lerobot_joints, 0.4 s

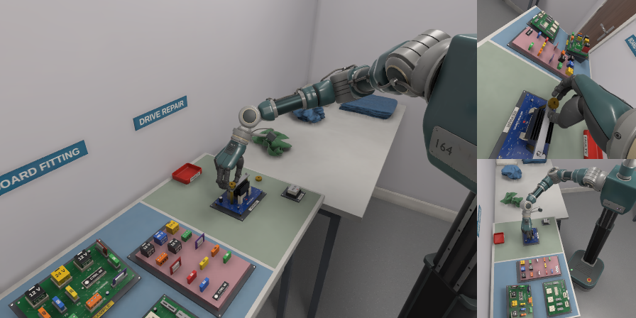R joints -31 62 16 92 96 -49 -57, 374 -451 103, -1 -1 -100, 81 59 -1, 32, tips 14 24 124, 23 71 125, 6 71 126, -10 40 63, -22 40 56. Torso joints 889. Base. Camera 542 304 681, -21 -82 -53, -97 24 1
{"j1.pos": -31.2, "j2.pos": 62.3, "j3.pos": 15.8, "j4.pos": 91.8, "j5.pos": 96.1, "j6.pos": -49.3, "j7.pos": -57.4, "grip.pos": 34, "thumb_x.pos": 14.2, "thumb_y.pos": 24.0, "thumb_z.pos": 123.8, "index_x.pos": 23.4, "index_y.pos": 71.4, "index_z.pos": 125.1, "middle_x.pos": 6.2, "middle_y.pos": 70.9, "middle_z.pos": 125.6, "ring_x.pos": -9.7, "ring_y.pos": 40.4, "ring_z.pos": 62.5, "little_x.pos": -21.8, "little_y.pos": 39.5, "little_z.pos": 56.2, "t1.pos": 889.3, "forward.pos": 0.0, "left.pos": 0.0, "turn_left.pos": 0.0}

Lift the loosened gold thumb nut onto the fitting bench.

{"j1.pos": -32.8, "j2.pos": 46.5, "j3.pos": 23.7, "j4.pos": 106.5, "j5.pos": 49.6, "j6.pos": -48.9, "j7.pos": 1.7, "grip.pos": 33, "thumb_x.pos": 15.2, "thumb_y.pos": 23.1, "thumb_z.pos": 124.8, "index_x.pos": 23.6, "index_y.pos": 70.6, "index_z.pos": 125.9, "middle_x.pos": 6.0, "middle_y.pos": 70.6, "middle_z.pos": 125.7, "ring_x.pos": -9.7, "ring_y.pos": 40.5, "ring_z.pos": 66.0, "little_x.pos": -20.8, "little_y.pos": 39.5, "little_z.pos": 58.2, "t1.pos": 889.4, "forward.pos": 0.1, "left.pos": -0.1, "turn_left.pos": 0.0}
